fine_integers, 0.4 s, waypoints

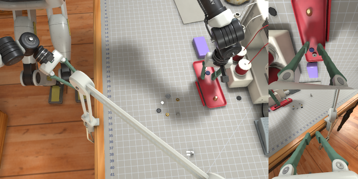R 389 243 68, 47 69 -55, 83 -56 0, 19. L 374 817 25, -6 0 -100, -17 -98 1, 30. Camera 883 439 979, -44 4 -90, 8 100 0
38911,24314,6785,-21430,-11432,-11588,1897,37380,81693,2550,31276,-2743,-867,2984

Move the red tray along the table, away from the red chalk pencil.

38906,24317,6790,-21437,-11459,-11570,1897,37798,81643,2457,31312,-2744,-801,1984
